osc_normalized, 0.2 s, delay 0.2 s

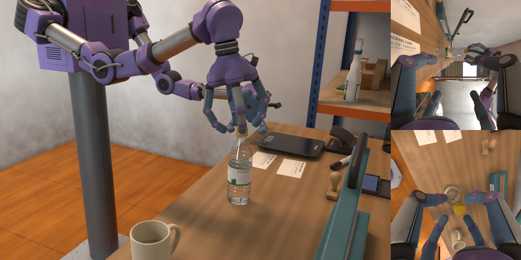R 815 -299 222, 22 -1 -98, 49 -87 12, 64, tips 0 -41 179, 42 0 179, 0 42 178, -42 0 179. L 729 11 140, 29 -96 -2, 68 19 71, 123, tips 0 71 179, 71 0 179, 0 -71 179, -71 0 179. Camera 1124 -1132 530, -44 83 -35, 88 47 0

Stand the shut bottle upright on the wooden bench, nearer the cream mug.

[-0.123, 0.012, 0.155, -0.003, -0.071, -0.001, 0.34, 0.000, 0.000, 0.000, 0.000, 0.000, 0.000, 0.000, 0.000, 0.000, 0.000, 0.000, 0.000, 0.000, 0.000, 0.000, 0.000, 0.000, 0.000, -0.25, 0.000, 0.000, 0.000, 0.000, 0.000, 0.000, 0.000, 0.000, 0.000, 0.000, 0.000, 0.000]
